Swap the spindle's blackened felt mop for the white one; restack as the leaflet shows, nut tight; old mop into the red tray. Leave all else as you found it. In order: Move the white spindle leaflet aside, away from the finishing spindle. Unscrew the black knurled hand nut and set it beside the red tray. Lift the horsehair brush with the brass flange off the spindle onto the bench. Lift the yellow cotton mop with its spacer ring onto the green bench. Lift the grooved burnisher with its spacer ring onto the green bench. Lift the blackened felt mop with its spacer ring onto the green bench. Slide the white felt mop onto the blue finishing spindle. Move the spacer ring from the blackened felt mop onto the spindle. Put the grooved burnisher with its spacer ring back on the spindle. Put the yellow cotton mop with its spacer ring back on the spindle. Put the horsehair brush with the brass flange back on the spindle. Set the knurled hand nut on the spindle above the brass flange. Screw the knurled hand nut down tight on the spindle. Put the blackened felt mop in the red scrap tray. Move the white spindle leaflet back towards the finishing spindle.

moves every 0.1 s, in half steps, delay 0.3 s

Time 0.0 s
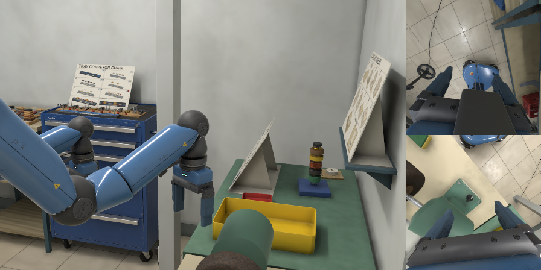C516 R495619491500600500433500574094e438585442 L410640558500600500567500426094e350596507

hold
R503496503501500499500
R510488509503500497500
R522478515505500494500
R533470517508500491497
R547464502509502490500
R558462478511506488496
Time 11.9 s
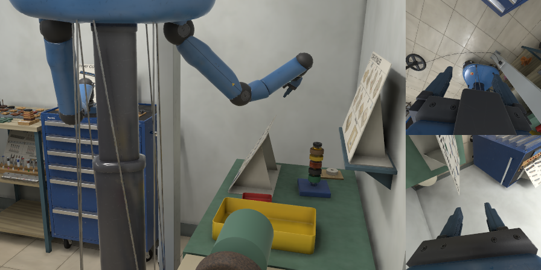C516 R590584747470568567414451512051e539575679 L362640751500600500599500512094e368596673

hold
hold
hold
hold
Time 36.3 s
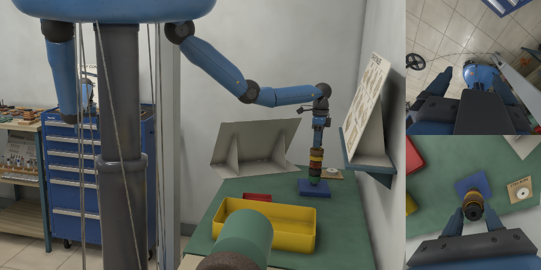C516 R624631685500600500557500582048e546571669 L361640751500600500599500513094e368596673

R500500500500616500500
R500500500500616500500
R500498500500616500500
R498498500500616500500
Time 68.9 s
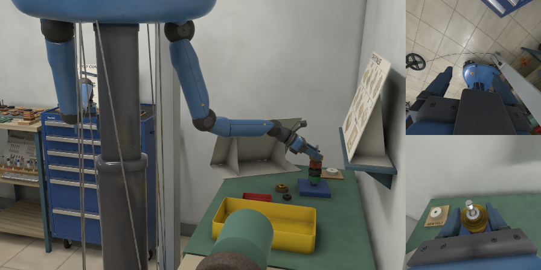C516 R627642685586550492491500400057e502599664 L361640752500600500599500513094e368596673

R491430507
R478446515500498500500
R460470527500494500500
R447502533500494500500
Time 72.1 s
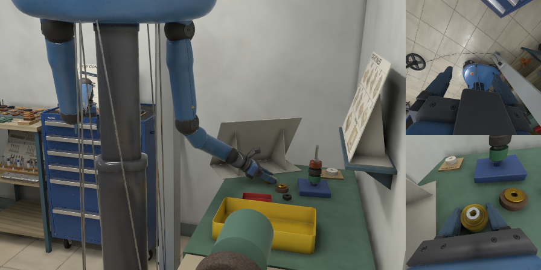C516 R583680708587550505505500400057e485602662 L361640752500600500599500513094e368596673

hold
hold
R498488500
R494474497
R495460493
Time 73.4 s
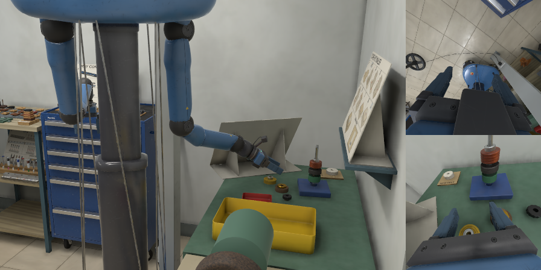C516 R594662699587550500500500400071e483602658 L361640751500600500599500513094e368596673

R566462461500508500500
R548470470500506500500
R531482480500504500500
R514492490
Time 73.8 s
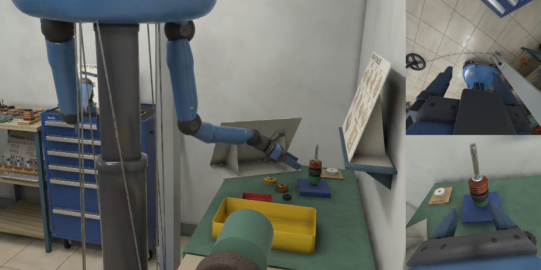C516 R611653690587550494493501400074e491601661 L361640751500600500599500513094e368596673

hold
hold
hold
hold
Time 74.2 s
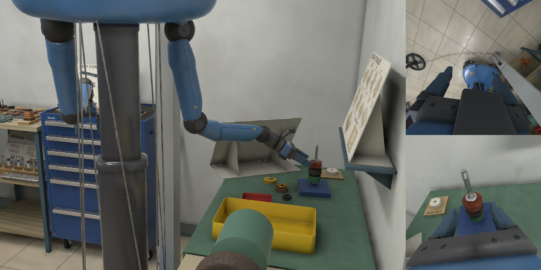C516 R616650686586550492491501400074e494601662 L361640751500600500599500513094e368596673

R506502501498502500500
R514502500498502500495
R525502497
R531506496500500500491
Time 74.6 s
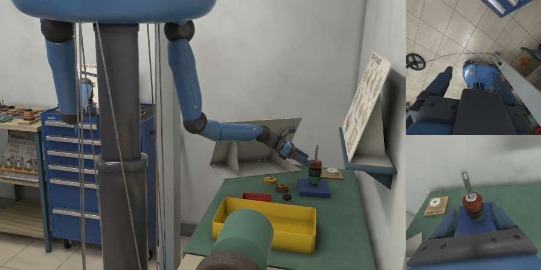C516 R616650686586550492491500400074e494601662 L361640751500600500599500513094e368596673

R537506497
R535504497
R527502498
R516502498
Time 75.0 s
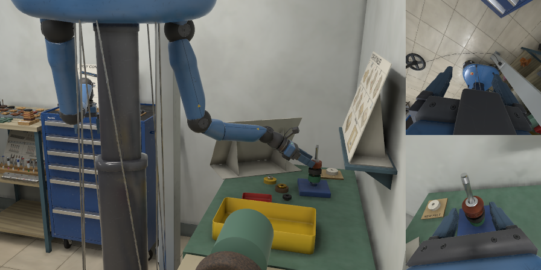C516 R622651686586549491490500401065e501599664 L361640752500600500599500513094e368596673

hold
hold
R500500500500500500479
R500500500
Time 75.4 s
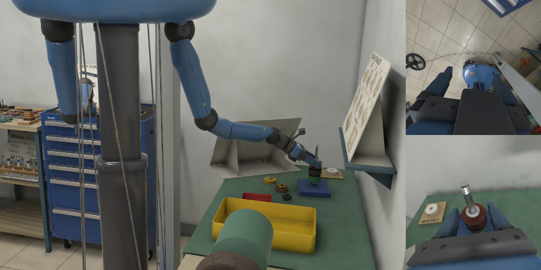C516 R627652685586549491490500401065e505598665 L361640751500600500599500513094e368596673

hold
hold
hold
hold
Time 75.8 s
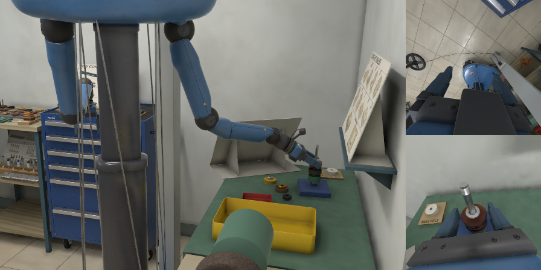C516 R627651685587549491490500401065e505598665 L361640751500600500599500513094e368596673

hold
R500500500500500500492
hold
hold
R500490500
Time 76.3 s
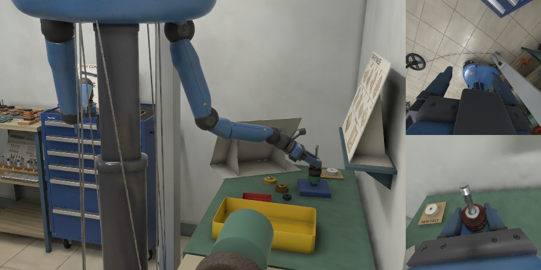C516 R627651685587549491490500401051e505598665 L361640751500600500599500513094e368596673

R500478500
R500462500
R500446500
R500430500
R498420500
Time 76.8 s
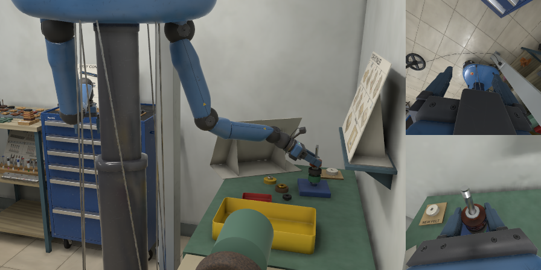C516 R627648685586550491490500401051e504598664 L361640752500600500599500513094e368596673

R496420499
R492428499500502500500
R476448497500504500500
R458470494500508500500
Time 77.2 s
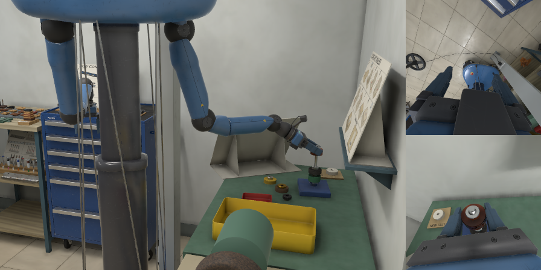C516 R627633685586550491490500400051e501599663 L361640751500600500599500513094e368596673

R445498492500512500500
R437524491500514500500
R435544491500514500500
R437556491500514500500
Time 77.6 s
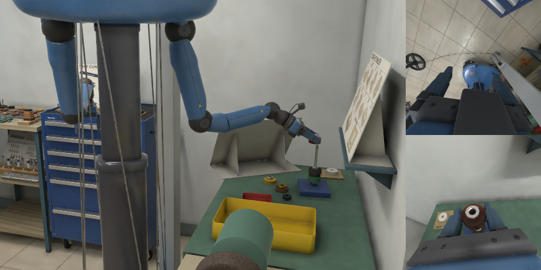C516 R621624685586550488486500401051e495600662 L361640752500600500599500513094e368596673

R437560491500514500500
R435560491500514500500
R435558491500514500500
R433558491498514500500
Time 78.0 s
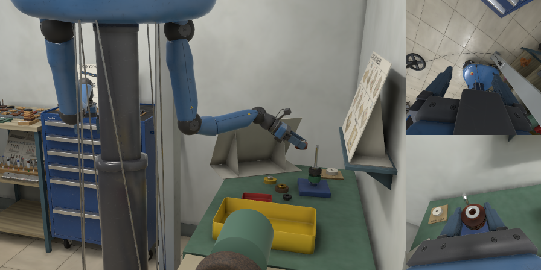C516 R606634683584550479475500403051e485602659 L361640751500600500599500513094e368596673

R433560491500514500500
R435560491500514500500
R439562492500514500500
R441564492500512500500
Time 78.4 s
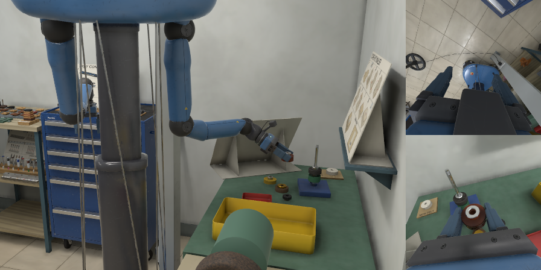C516 R592647681581549469465500406051e478602655 L361640751500600500599500513094e368596673

R445568492500512502500
R452568495500510502500
R464562497502508500500
R474554496
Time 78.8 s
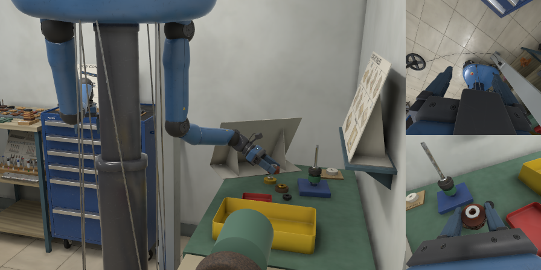C516 R579659679579549462457500410051e476602653 L361640751500600500599500513094e368596673

R486540498500502502500
R496524499500502502500
R498510500
hold
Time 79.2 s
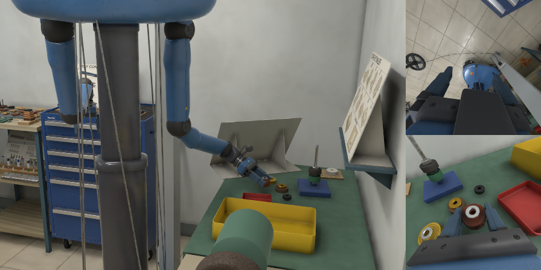C516 R571674678576549458451500413051e479602656 L361640752500600500599500513094e368596673

hold
hold
R500502500
R500508500
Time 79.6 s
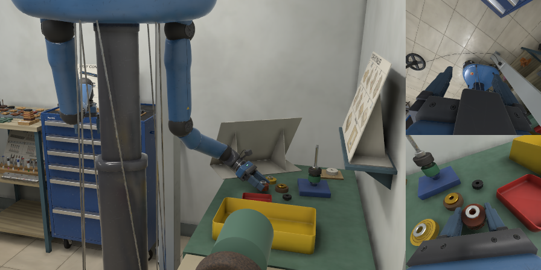C516 R570676678575550457451500413051e479602656 L361640751500600500599500513094e368596673

R500512500
R500514500
R498512500
R498508500500500500514
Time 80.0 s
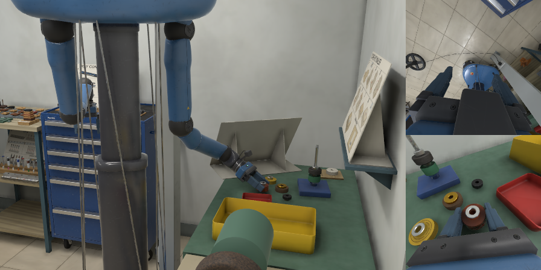C516 R570678678575550457451500413051e480602657 L361640751500600500599500513094e368596673

R500504498
hold
hold
R500500500
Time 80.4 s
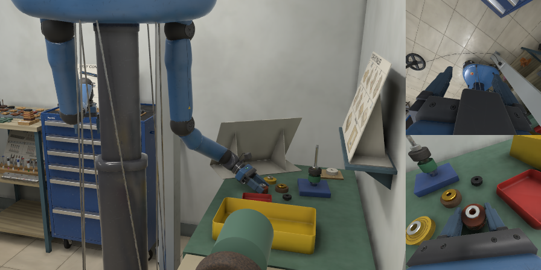C516 R570680678575550457451500413053e481602658 L361640752500600500599500513094e368596673

hold
hold
R496488501
R495472503
R499456506500498500500
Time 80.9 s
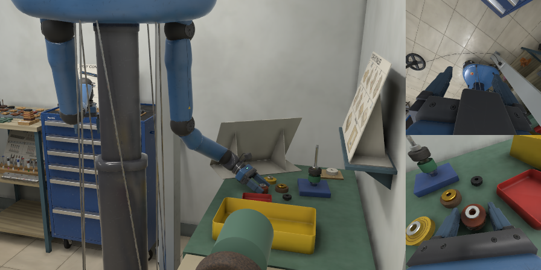C516 R570680678575550457451500413065e481602658 L361640752500600500599500513094e368596673

R509444507500494500503
R535448509500488500500
R567458513500484498506
R591468515500478498500
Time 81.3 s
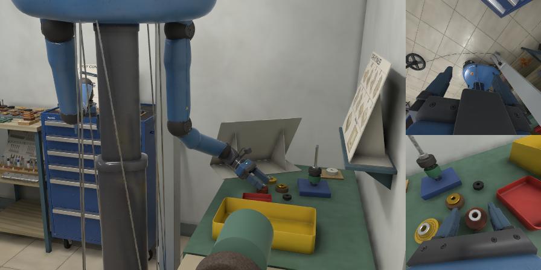C516 R570671679576550459453499412065e477602654 L361640752500600500599500513094e368596673

R601474516500474500503
R605476514500474500500
R605476514500474500503
R599476514500476500500
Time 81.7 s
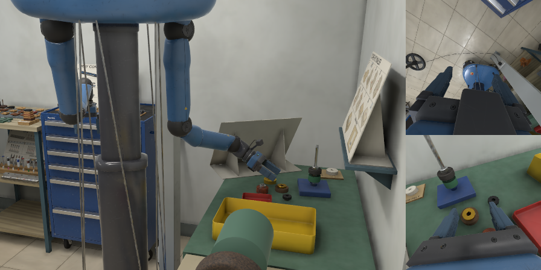C516 R588664682582550471467500406074e480602657 L361640751500600500599500513094e368596673

R591478513500478498500
R569484510500482500500
R544490506500488500500
R520496505
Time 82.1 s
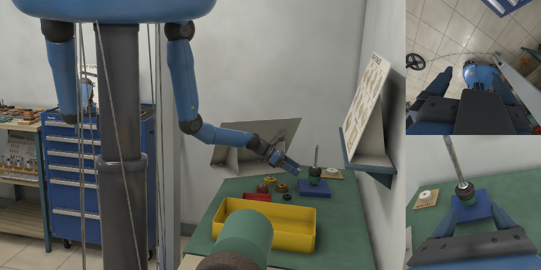C516 R610659685586549487485500401077e492601662 L361640751500600500599500513094e368596673

hold
hold
hold
R506500499
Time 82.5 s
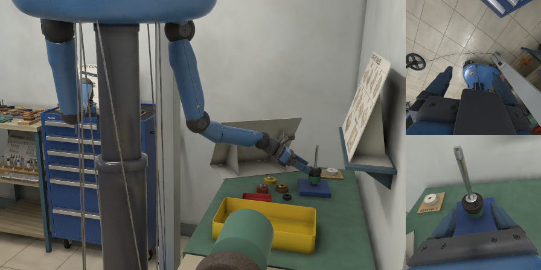C516 R616657686586549491490500401077e496600663 L361640751500600500599500513094e368596673

R514502498502498500496
R525504497
R531504498500500502492
R537502497
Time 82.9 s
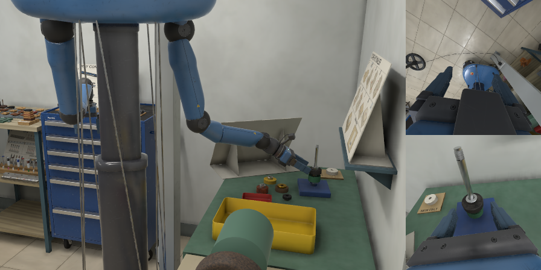C516 R618658686587549492491500400077e498600663 L361640751500600500599500513094e368596673

R535504495500500500500
R527504498
R516502500
R506500499
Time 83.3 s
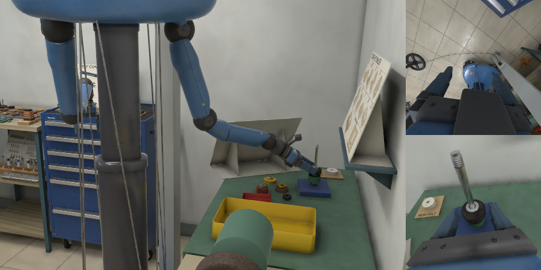C516 R625659685586550492491500400069e505598665 L361640752500600500599500513094e368596673

hold
hold
R500498500500500500479
R500500500
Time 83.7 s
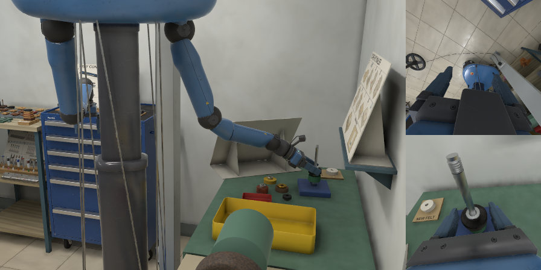C516 R627659685586550492491500400069e508597666 L361640751500600500599500513094e368596673

hold
hold
hold
hold
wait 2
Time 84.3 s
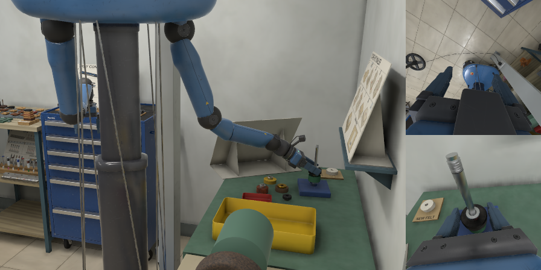C516 R627659685586550492491500400056e508597666 L361640751500600500599500513094e368596673

R500490500
R500478500
R500462500
R500446500
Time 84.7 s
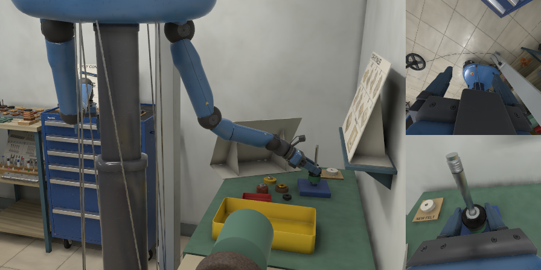C516 R627659685586550492491500400052e507597666 L361640751500600500599500513094e368596673

R498432500
R498422500
R500418500
R500420498
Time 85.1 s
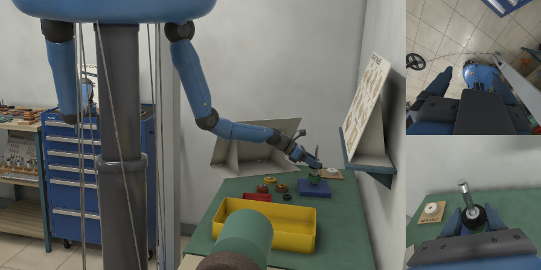C516 R627649685586550492491500400052e503598664 L361640751500600500599500513094e368596673

R499424494
R498432488500504500500
R494454471500508500500
R488476452500510498500
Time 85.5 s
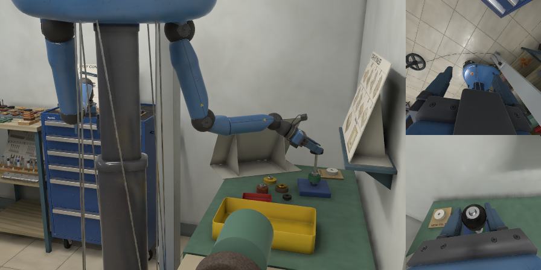C516 R627632685586550492491500400052e501599663 L361640751500600500599500513094e368596673

R486502438500514498500
R485524429500518500500
R485542431500516500500
R486554440498514500500
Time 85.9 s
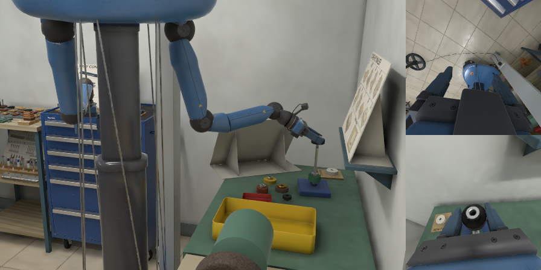C516 R625624678586550487485500401052e498600661 L361640752500600500599500513094e368596673

R489564450498512500500
R490574456500508500500
R489578460500506500500
R491578460500506500500
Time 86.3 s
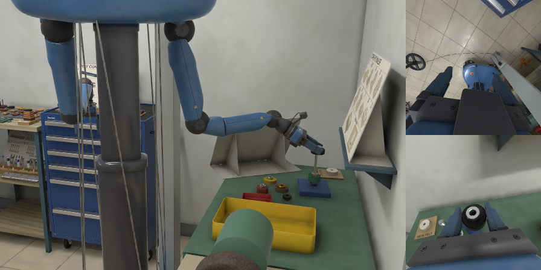C516 R623632665584550478475500403052e496601659 L361640751500600500599500513094e368596673

R491578462500506500500
R491578462500504500500
R491580464500504500500
R492576469500506500500
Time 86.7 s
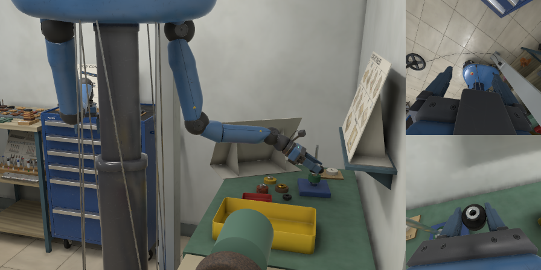C516 R620651654583550473469500405052e496600658 L361640751500600500599500513094e368596673

R493568477
R497556481
R497540490502502502500
R499524496
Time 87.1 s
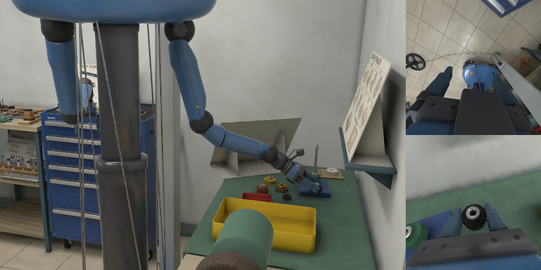C516 R619668647582549470465500406052e503599658 L361640751500600500599500513094e368596673

R500510498
hold
hold
R500500500498500498500
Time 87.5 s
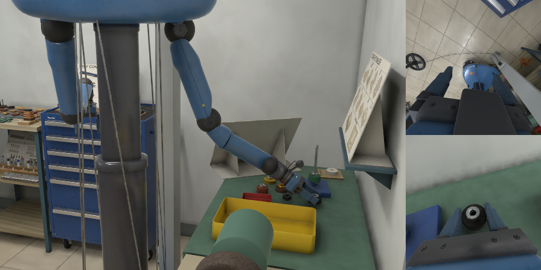C516 R618676645581550469465500406052e508597658 L361640751500600500599500513094e368596673

R500506500
R502512500
R502514500
R500514500
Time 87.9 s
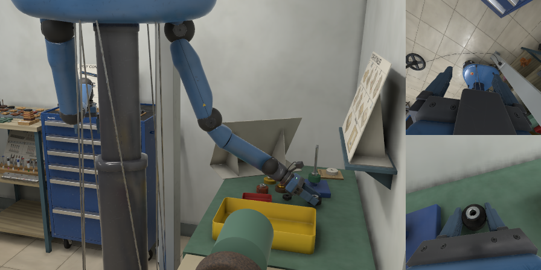C516 R618677645581549469465500406052e509597658 L361640751500600500599500513094e368596673

R500508500500500500517
R500504500
hold
hold
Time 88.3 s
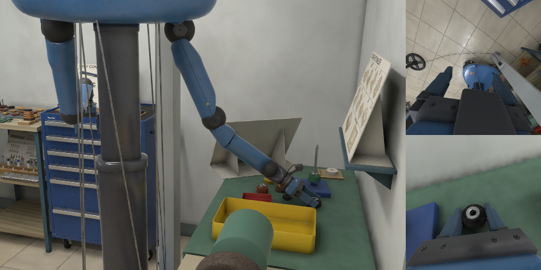C516 R618679645581549469465500406052e513595658 L361640751500600500599500513094e368596673

hold
hold
hold
hold
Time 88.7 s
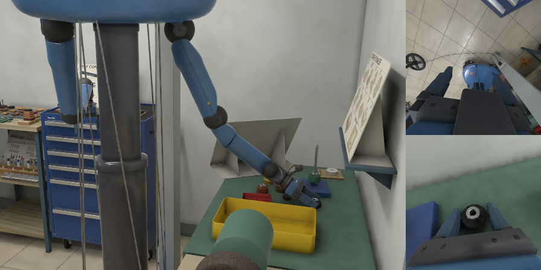C516 R618680645581549469465500406069e513595658 L361640751500600500599500513094e368596673

R496488501
R494472503
R491452507
R492436511
R501424522500498500500
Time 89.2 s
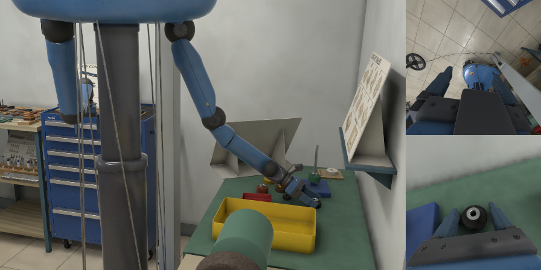C516 R618677645581549469464500407069e509597658 L361640751500600500599500513094e368596673

R513414534502496502500
R523408541501494504500
R526408544501494504503
R530408545502494502500
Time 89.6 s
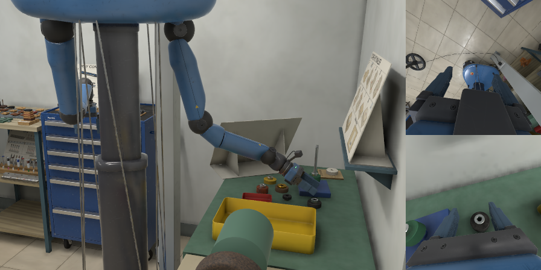C516 R618663649581550470465500406069e499600658 L361640751500600500599500513094e368596673

R530406547502492502500
R530408548499492504500
R529414552500492502500
R532420561500490500500
